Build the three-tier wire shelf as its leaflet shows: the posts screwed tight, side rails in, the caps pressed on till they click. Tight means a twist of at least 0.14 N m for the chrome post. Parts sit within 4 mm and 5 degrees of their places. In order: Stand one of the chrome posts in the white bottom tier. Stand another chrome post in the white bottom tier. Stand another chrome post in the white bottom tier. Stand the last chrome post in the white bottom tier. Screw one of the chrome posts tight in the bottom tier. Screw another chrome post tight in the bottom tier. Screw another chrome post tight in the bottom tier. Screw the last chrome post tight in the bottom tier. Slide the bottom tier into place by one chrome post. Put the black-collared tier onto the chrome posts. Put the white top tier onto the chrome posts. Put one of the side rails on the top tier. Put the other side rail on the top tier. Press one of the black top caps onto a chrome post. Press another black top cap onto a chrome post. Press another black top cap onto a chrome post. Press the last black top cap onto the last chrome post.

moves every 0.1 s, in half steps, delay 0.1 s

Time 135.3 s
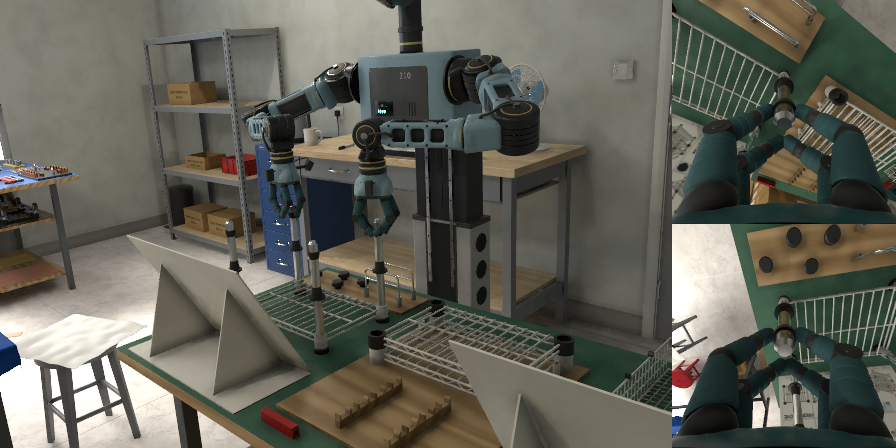C515 R463601649500600500558500418018t518484631i519518632m481507628r481497627e444549723 L517601592500600500595500469018t519517630i519483630m481495626r481505626e591546571

R498500501500516500500i501465480 L499498503502516499500
R500500500500516500500i501465481 L499498503500516500500e495492497
R500500500500514500500i501465481m500480488 L501498502500516500500
R500500500498514501500i501465481 L501496502500516500500
R498500501498514501500i501465481 L501496502500516500500
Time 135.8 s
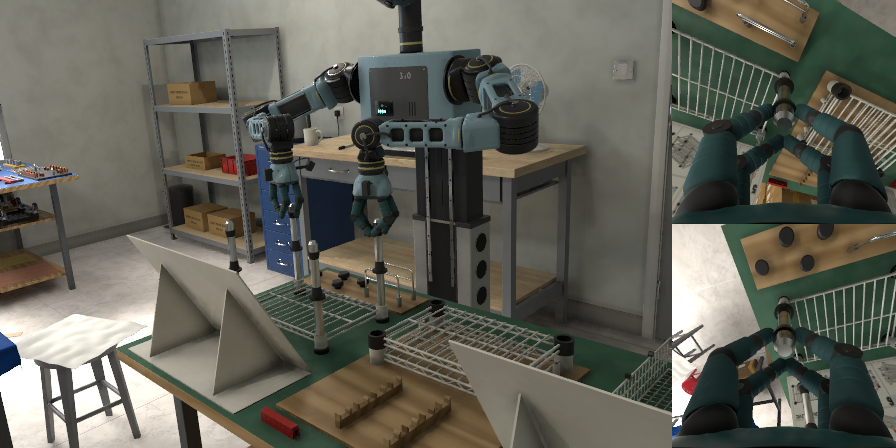C515 R463601649501600500549500413018t518484631i519518632m481507628r481497627e444550723 L517602592500600500591500458018t519517630i519483630m481495626r481505626e590545571

R498500501498516501500i501465481 L499498503500516500500
R498500501500516500500i501465481r500519488 L499498504500516500500
R499500503500516500500i501465481 L499498503500516500500
R499500503500516500500i501465481 L499498503500516500500
R499500503499516503500i502466481 L501498504500516500500
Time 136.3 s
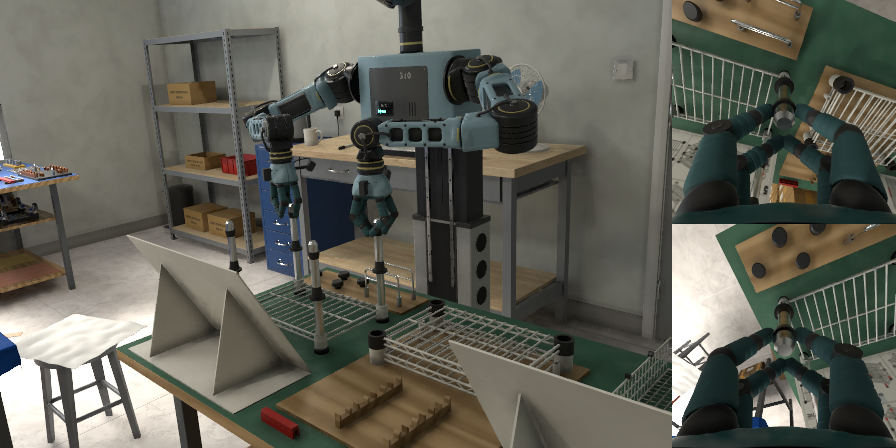C515 R463601649501600500540500408018t518484631i519518632m481507628r481497627e444550724 L516601593500600500587500450018t519517630i519483630m481495626r481505626e589545570

R499500503499516503500i502465481 L501498504500516500500
R499500503499516503500i502465481 L499498504502518499500
R499500503500524500500i502465481 L499498504502526499500
R499500504500532500500i502465481 L497498505500534500500
R499500504500532500500i502466481e499496503 L497496505500534500500
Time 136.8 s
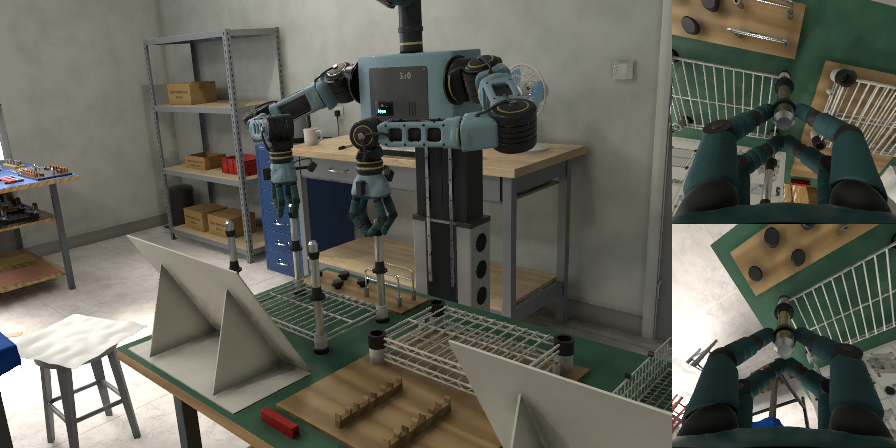C515 R463601650500600500527500404018t518484631i519518632m481507628r481497627e444550724 L516602593500600500579501439018t519517630i519483630m481495626r481505626e589545570

R499500504500526500500i502466481 L499496504500528500500
R499500503500520500500i502465481 L499498504500522500500
R499500503500518500500i502465481 L499498504500518500500i501536477
R499500503498516501500i502465481 L499498504500518500500i501536477
R499500503498516501500i502466481 L501496504500518500500i501536477
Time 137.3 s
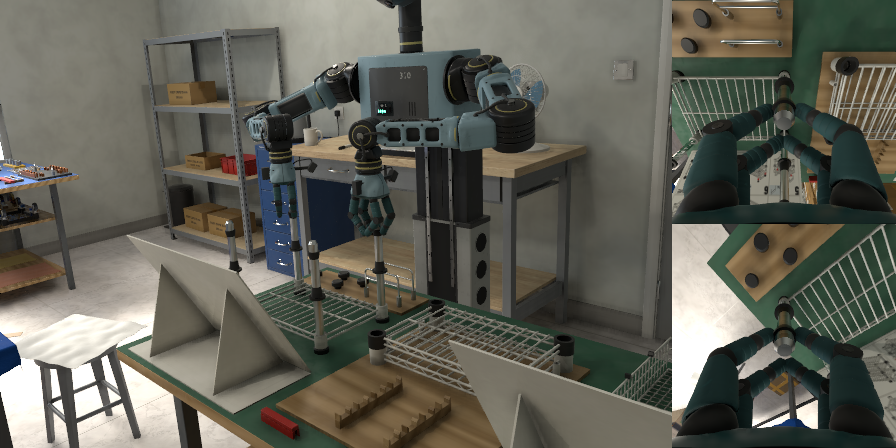C515 R463601651501600500510500400018t518484631i519518632m481507628r481497627e444550725 L515602594499600500568500426018t520517630i519483630m481495626r481505626e588544570

R499500503499516503500i502466481 L501496504500518500500i501536477
R499500503501516502500t500522490i502465481 L501498504500518500500t499477489i502536477
R499500504501514502500i502465481 L501498504500518500500i502536477
R499500504500514500500i502465481 L501498504499518498500i502536477
R499500504500514500500t500523490i502465481 L501496504499516498500i502536477
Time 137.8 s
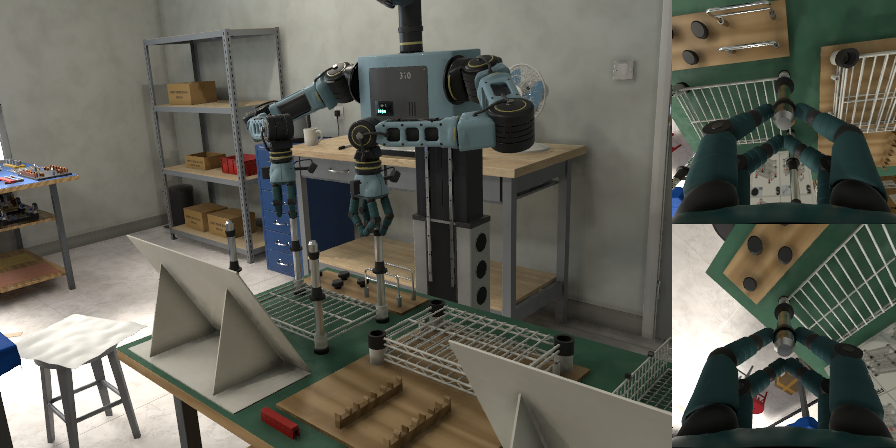C515 R463601651500600500499500400018t518484631i519518632m481507628r481497627e444550726 L515602594499600500559501419018t520517630i519483630m481495626r481505626e588544570

R503500501500496500500i502465481 L503500501500496500500i502536477
Ri502465481 Li502536477
Ri502465481 Li502536477
Ri502465481 Li502536477
Ri502465481 Li502536477
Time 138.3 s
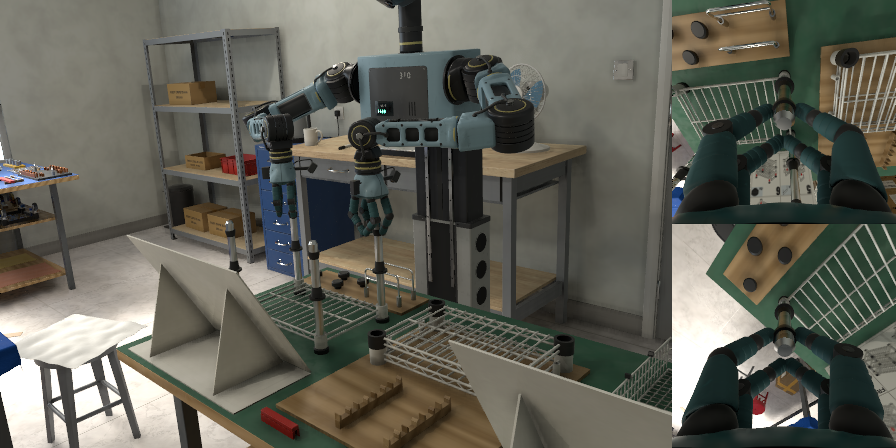C515 R463601651501600500499500400017t518484631i519518632m481507628r481497627e444550726 L515602594499600500560501420018t520517630i519483630m481495626r481505626e588544570

R501500502500506500500t500522490i502465481 Li502536477
R501498504501518502500i502465481 Li502536477
R502498506501532502500i502465481 Li502536477
R502498508499542503500i502465481 Li503536477
R503500510498546501500i502465481 Li503536477
R503500510500548500500i502465481 Li503536477
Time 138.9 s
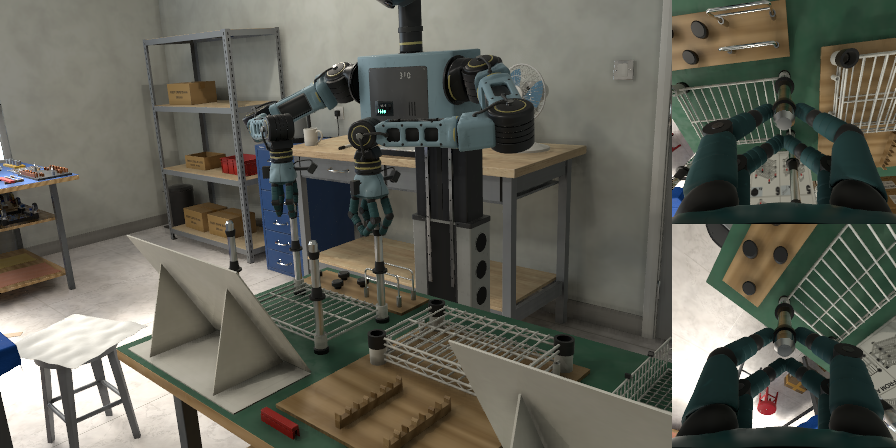C515 R463601652500600500486500401018t518484631i519518632m481507628r481497627e445551726 L515602594499600500560501420018t520517630i519483630m481495626r481505626e588544570

R503500510500544500500i502465481 Li503536477
R502500508500536500500i502465481 Li503536477
R502500506500526500500i502465481 Li503536477
R501498502500494500500i502465481 L503498501500500500500i503536477
Ri502465481 Li503536477
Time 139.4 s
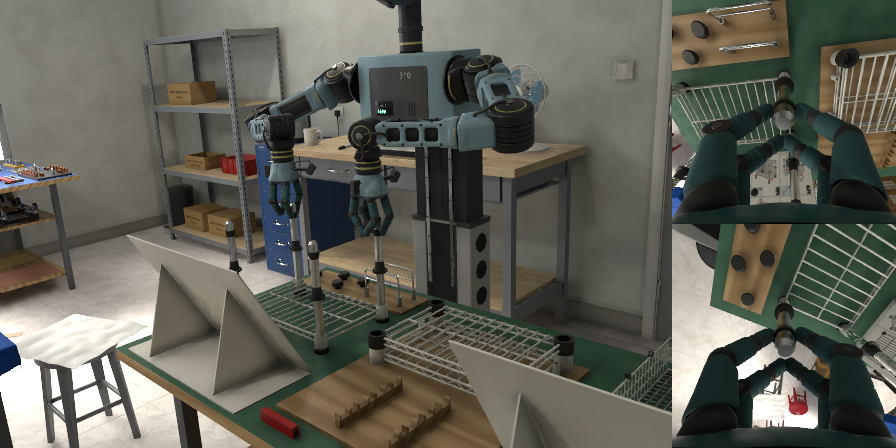C515 R463601653500600500460500408018t518484631i519518632m481507628r481497627e445552727 L515602594499600500560501420018t520517630i519483630m481495626r481505626e588544570

Ri502465480 Li503536477
Ri502465480 Lt498477490i503536477
Ri502465480 Li503536477
R503500503500504500500i502465480 L501500504500506500500i503536477
R504500505500518500500i502465480 L499500504500518500500i504537477
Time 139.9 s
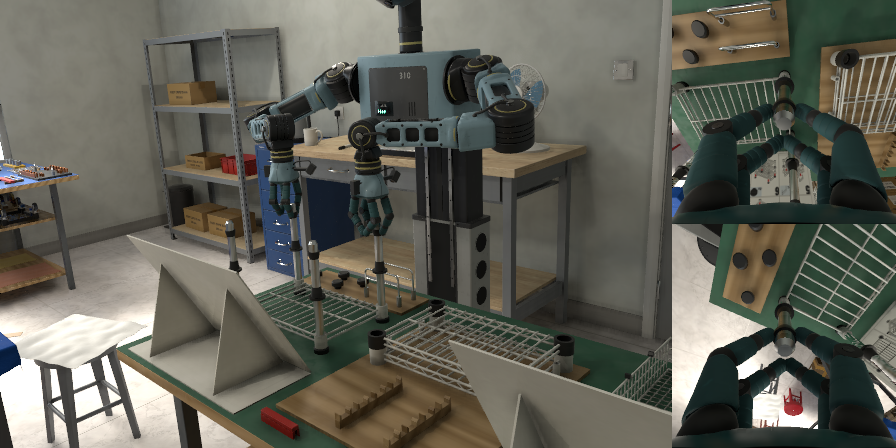C515 R463601653500600500466500406018t518484631i519518632m481507628r481497627e445551727 L515602594499600500561501420018t519517630i519483630m481495626r481505626e588544570

R504500507500532500500i502465480 L498500507497534499500i504536477
R505500509500542500500i502465480 L499500509497544499500i504536477
R505500509500542500500i502465480 L499500509497544499500i504536477
R505500509500530500500i502465480 L502498508500532500500i504536477
Ri502465480 Li504536477
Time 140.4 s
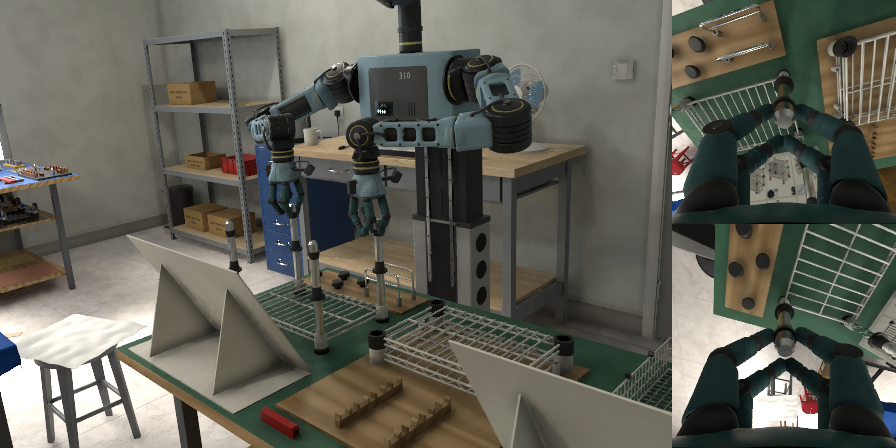C515 R463601653500600500449500414018t518484631i519518632m481507628r481497627e445552728 L514602594500600499545500411018t519517630i519483630m481495626r481505626e586544570

Ri502465480 Li504536477
R501500504i502465480 Lt500478490i504536477
Ri502465480 Li504536477
Ri502465480 L505500503i504536477
Ri502465480 Li503536477
Ri502465480 Li503536477
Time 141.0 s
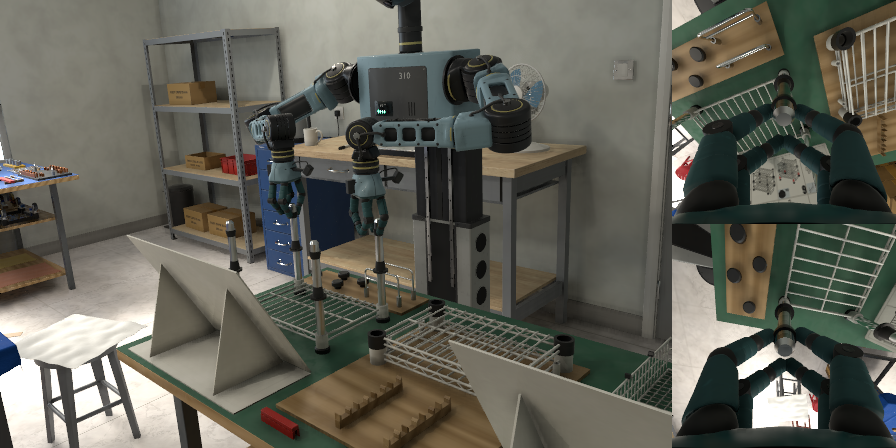C515 R464601654500600500443500418018t518484631i519518632m481507628r481497627e446552728 L513602595500600500538500408017t518516630i519483630m481495626r481505626e586544570

Ri502465480 L506500505499512498500i503536477
Ri502465480 L506500506499524498500i503536477
Ri502465480 L507500508499534498500i503536477
Ri502465480 L507500510500540500500i503536477
R501498504501502502500i502465480 L509500508502534499500i503536477
Ri502465480 Li503536477
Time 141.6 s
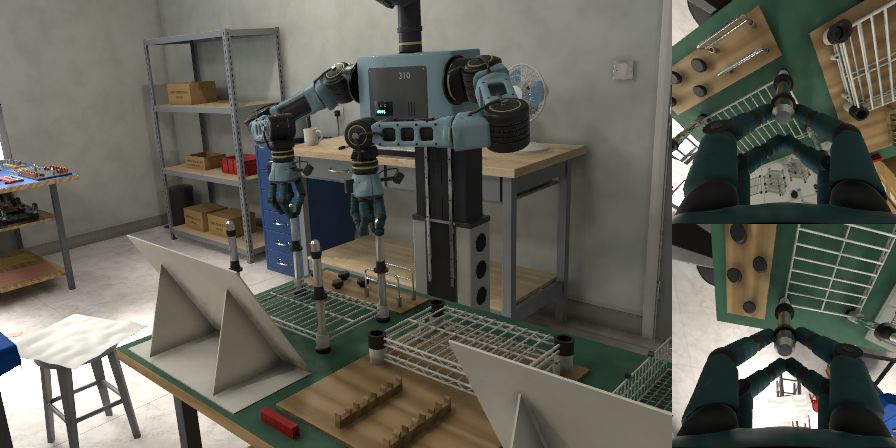C515 R464601654500600499443500418018t518484631i519518632m481507628r481497627e446552728 L513602596500600500525500403015t518515630i519484630m481495626r481505626e586544570

Ri502465480 Lt500481491i503536477
Ri502465480 Li503536477
Ri502465480 Li503536477
Ri502465480 Li503536477
R503498501500500500500i502465480 L504498501500500500500i503536477
Ri502465480 Li503536476
Ri502464480 Li503536476
Ri502464480 Li503535477
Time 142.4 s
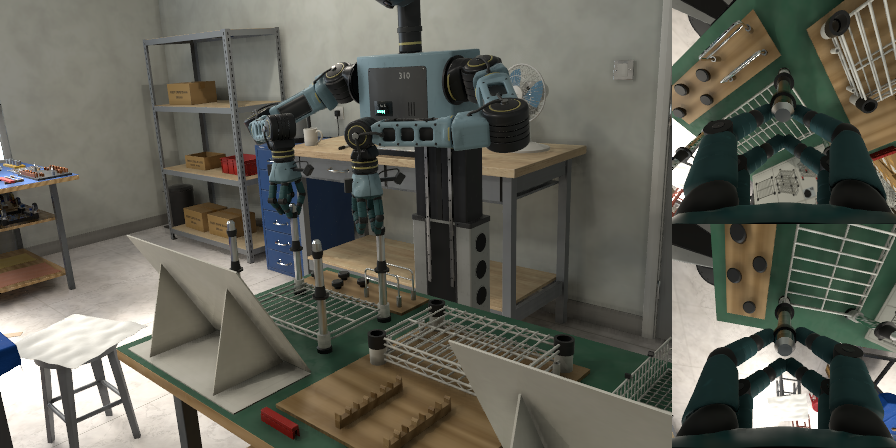C515 R464601654500600500443500418018t518484631i519518632m481507628r481497627e446552728 L513602596500600501517501401013t518514629i519485629m481495626r481505626e586544570

Ri502464480 Li503535477
R503498501500500500500i501464480 L503498501500500500500i503535477
hold
Rm500481488r500518488 Lm500521485r500479485
L504498501m500520485r500480485
Rm500482488r500517488 L503498501
Rm500483488 Lm500519486r500481486
Rr500516488 Lr500482486
Rm500484489 Lt500480491i500534477m500519486
R503498501500500500500t501517494i500472487m500489493r500510492 Lt500484493i500527484m500513490r500487490
R501498504500498500500t500506498i500490497m500500498r500500498 L508498499499498498500t500495498i500510496m500501497r500499497
R501498504501496502500t500499500i500501500m500507501r500493501 L512498498497496499500t500502500i500499500m500492501r500507501
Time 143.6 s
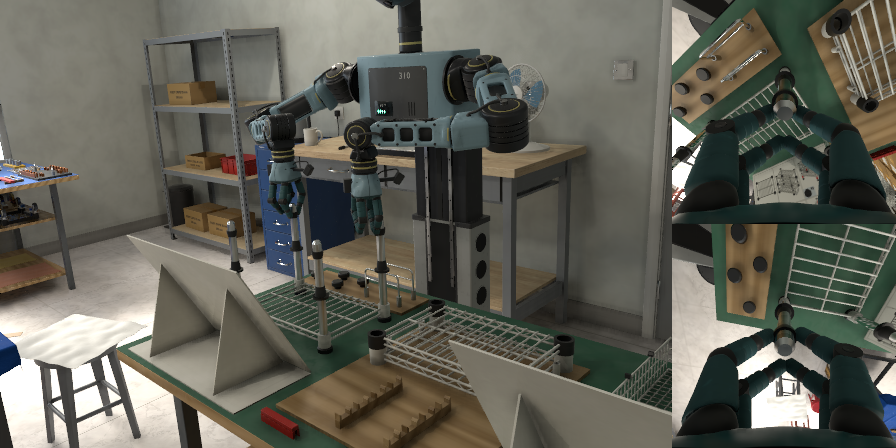C515 R464601654500600500444500417018t518483631i519518632m481507626r481496626e446552728 L513602597500600501517501401011t518514629i519487629m481495625r481505624e585544570

R499500504501494502500t500497500i500503500m500509501r500492501 L514498498497494499500t500504500i500497500m500490501r500509501
R501498504t500495500i500504500m500510502r500491502 L512498498499492498500t500505500i500496500m500490502r500510502
R503496503500496500500t501491500i500507499m500513503r500483504 L510496499t501509501i500492500m500486504r500514504
R504492501t501494499i500507498m500511503r500485503 L506494500500494500500t501509502i500492501m500488505r500513505
R502484499t501497500i500503499m500509503r500487503 L503496497500484500500t501506501i500491501m500490504r500511504
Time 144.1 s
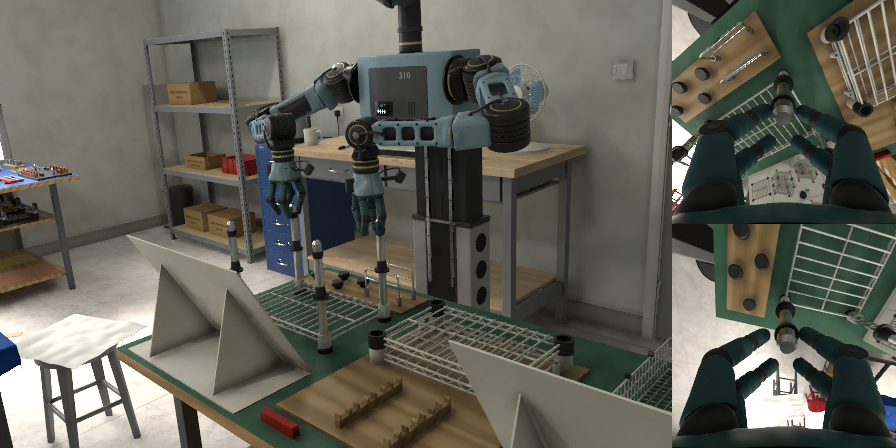C515 R464601654500600500447500415032t518476631i519525632m481520628r481483628e445552728 L514601596501600500520500402026t518521630i519479630m481481627r481518627e586544570

R500472500i500500499 L501498496500470500500t501502501i500497501m500494503r500506503
R501458502i500498500 L502498493500454500500
R501448502r500499501 L505498494500446500500
R503442501 L506498494498446501500i500501500
R504444501m500499500 L507500496498454501500
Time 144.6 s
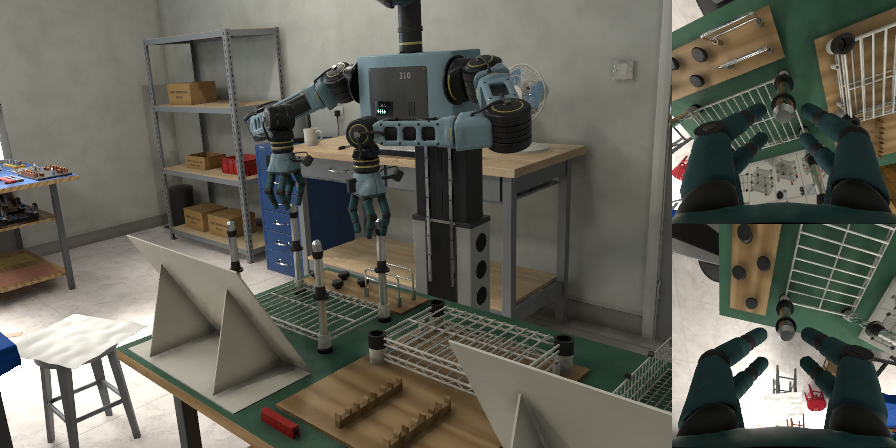C515 R463596654500600500447500415034t519475631i519526631m481526631r481474630e445551728 L514601595501600500540500408035t519525631i519474631m481473631r481526631e587544570

R503458501 L505500496500470500500m500501500
Rr500501500 L504500499500484500500
Lr500499500
Lm500501500
hold
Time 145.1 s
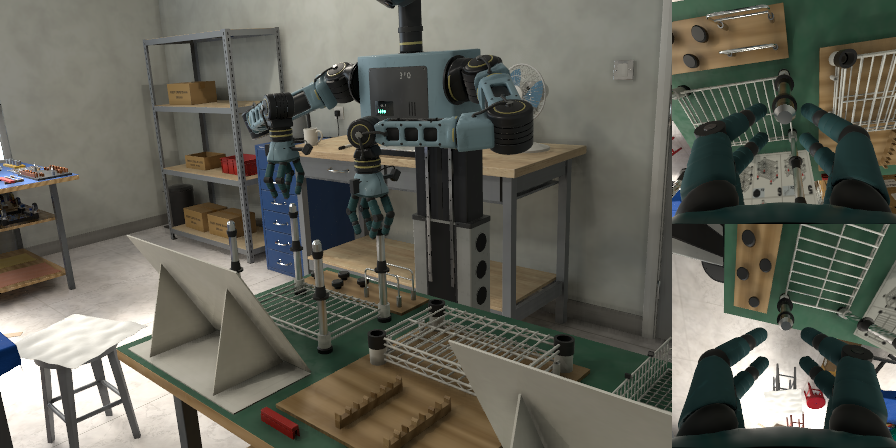C515 R463588654500600500447500415033t519475631i519525631m481526631r481474631e444549726 L515601594500600500558500419035t519525631i519474631m481474631r481526631e587545571

hold
L509500503t500487500i500512500m500511500r500489500
L514500506500502500500m500512500
L514500506i500512500m500512500r500489500
Lt500495498i500506498m500505498r500495498
L508500506t500486493i500522490m500517492r500484492
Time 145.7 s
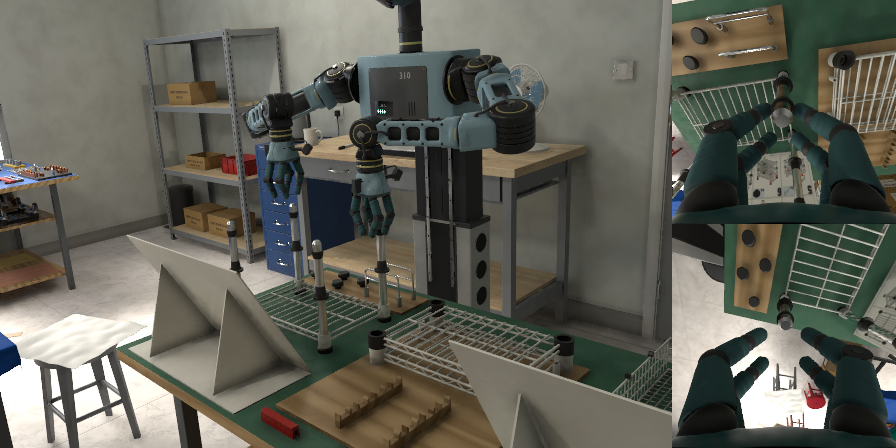C515 R463588654500600500447500415033t519475631i519525631m481526631r481474631e444549726 L516601595500600500558500419021t519517632i519480632m481485631r481515631e589545570

Lt500478488i500534480m500527483r500473484
Lt500477488i500535480m500526484r500474485
Lt500477487i500537478r500480487
Lt500477487i500537477m500520487r500480487
hold
Lt500477488
hold
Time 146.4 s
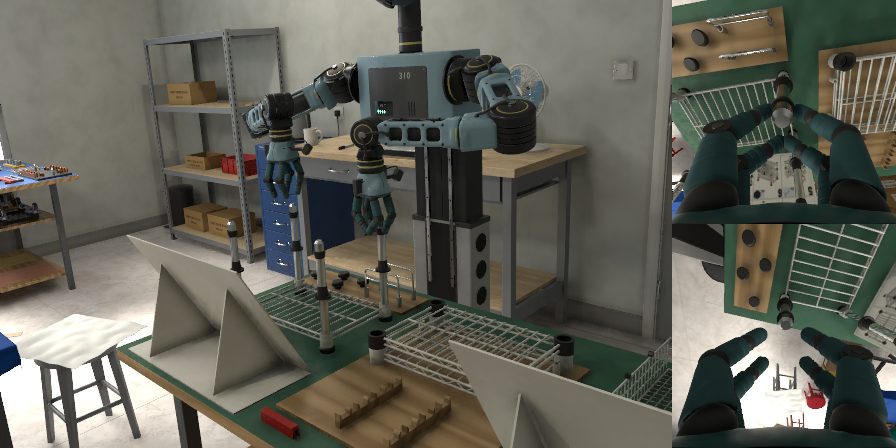C515 R463588654500600500447500415033t519475631i519525631m481526631r481474631e444549726 L516601595500600500558500418018t518516630i519482631m481495626r481506626e589545570

hold
L501496504498516501500
L498496507498530501500
L497496509498542501500
L497496509499546498500
L503498501500498500500
hold
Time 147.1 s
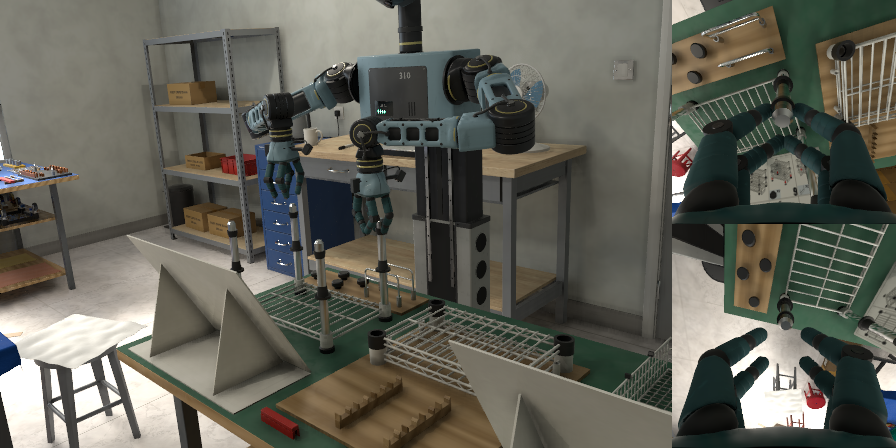C515 R463588654500600500447500415033t519475631i519525631m481526631r481474631e444549726 L516601596500600499543500410018t520516630i519482631m481495626r481506626e588545570

hold
hold
hold
L499498504500516500500
L498498507500530500500
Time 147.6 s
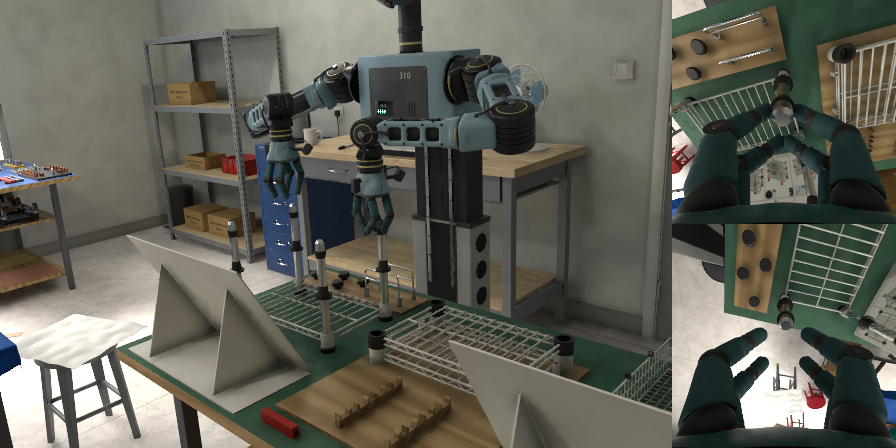C515 R463588654500600500447500415033t519475631i519525631m481526631r481474631e444549726 L516601596500600499549500413017t518515630i519482631m481495626r481506626e589545571

L497498509502542499500t500479490i500534480m500517489r500483489
L499498509499544498500t500483493i499529485m500512493r500488493
L501498508499534498500t500481491i499532482m500515490r500484491
Lt499478489i499535479m500519488r500481488
Lt499477489i500536478m500520487r500480487
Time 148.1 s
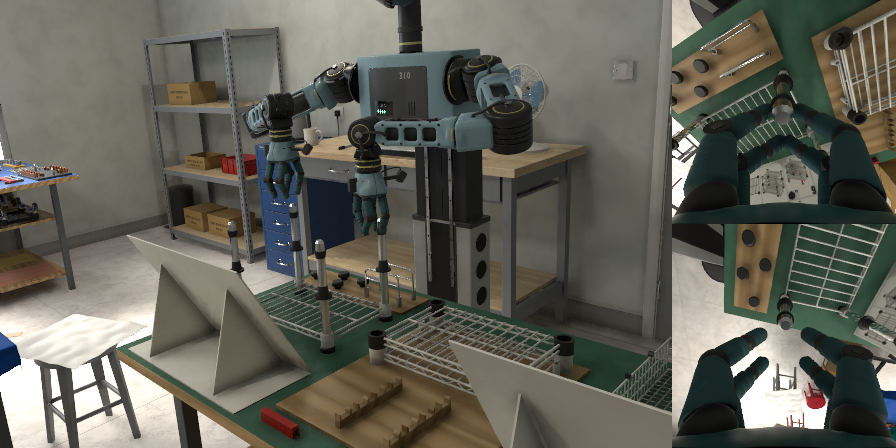C515 R463588654500600500447500415033t519475631i519525631m481526631r481474631e444549726 L515601597500600500528500404017t519515630i519482631m481495626r481506626e587545571

hold
Lt500478489
hold
hold
L505496503501512502500
L506494505503526501500
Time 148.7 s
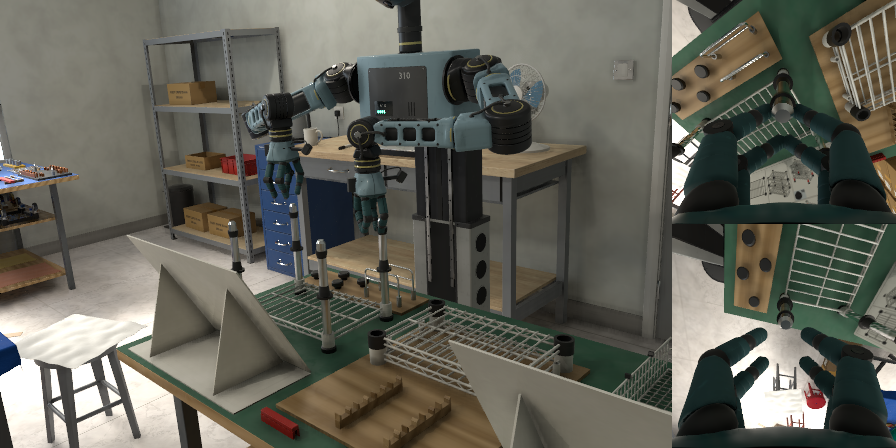C515 R463588654500600500447500415033t519475631i519525631m481526631r481474631e444549726 L515601597500600500524499403015t519514630i519483630m481495626r481505626e587545571

L506494506503536501500
L506496506500538500500
L506496505500528500500t500479490i499537476m500522485r500478486
Lt500485493i500524485m500523485r500477486
L504498501500508500500t500488495i500520489m500519489r500481489
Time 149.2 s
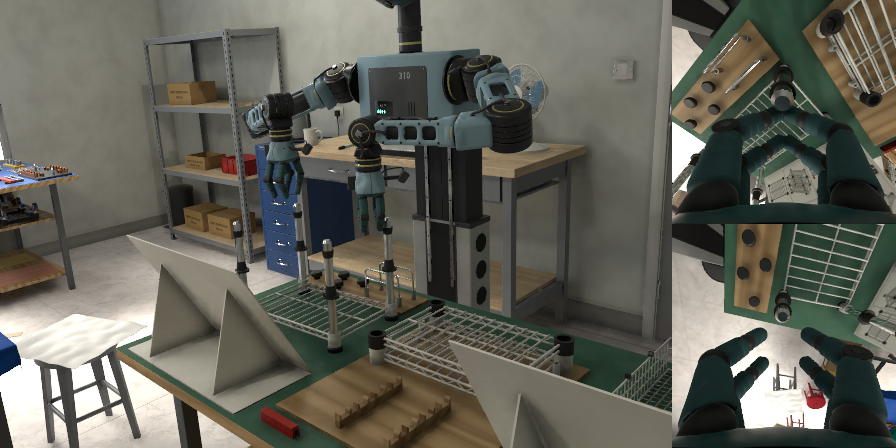C515 R463588654500600500447500415033t519475631i519525631m481526631r481474631e444549726 L515601598500600500504500400000t518505626i519495626m481495626r481505626e587544570

Lt500506505i500493505m500493505r500506505
Lt500502502i500502500m500502501r500498501
Lt500506503i500494503m500494504r500506504
Lt500505502i500494503m500495503r500505503
L503502501t500509502i500489504m500490503r500511503
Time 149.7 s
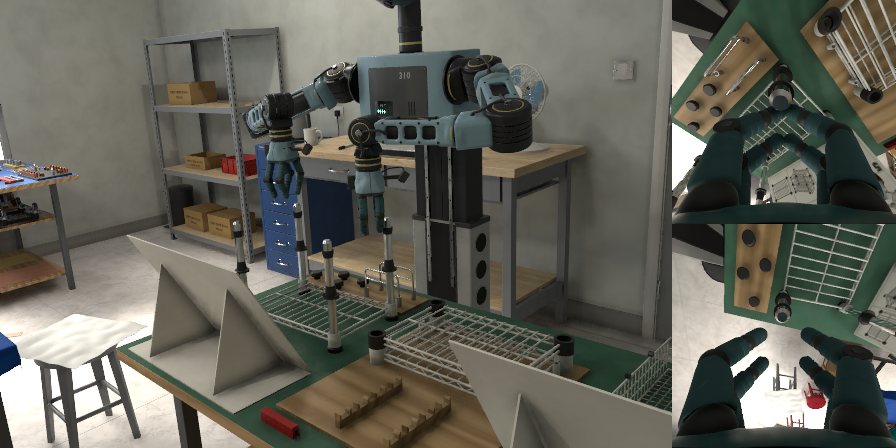C515 R463588654500600500447500415033t519475631i519525631m481526631r481474631e444549726 L515601598500600500502500400000t518508629i519493628m481493629r481507629e587544570

Lt500513501i500484503m500486501r500514501
Lt500513500i500484501m500487500r500513500
Li500489500
Lt500504500m500495500r500505500
Li500498500
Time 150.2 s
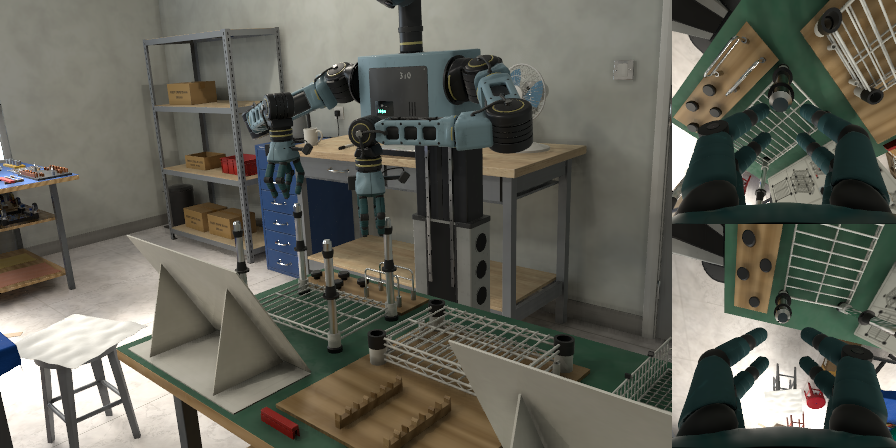C515 R464588654500600500447500415033t519475631i519525631m481526631r481474631e444549726 L515601598500600500502500400033t518525631i519476631m481477631r481523631e587544570

L501498502
L503498501499498498500
L504498501499494498500
L511500501500486500500
L517500501500478500500
L523500499500470500500
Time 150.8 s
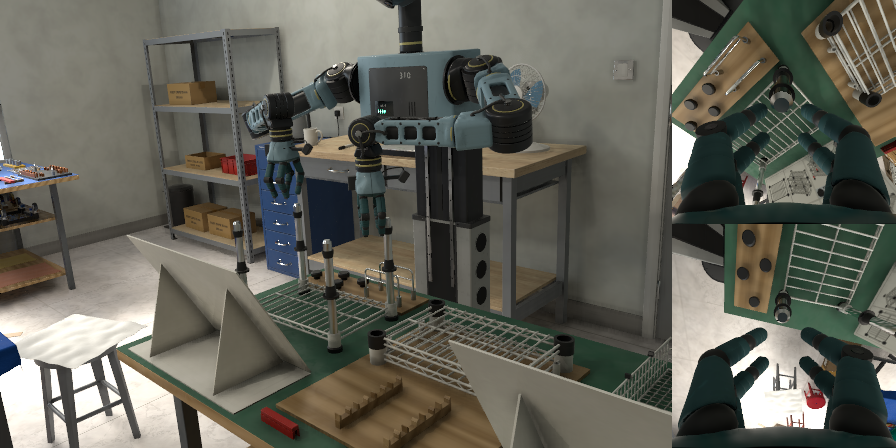C515 R463588654500600500447500415033t519475631i519525631m481526631r481474631e444549726 L516601598500600500506500400034t518525631i519475631m481476631r481525631e587544570

L527498500500466500500
L525498500500470500500
L521500500500476500500
L513500500500484500500
hold
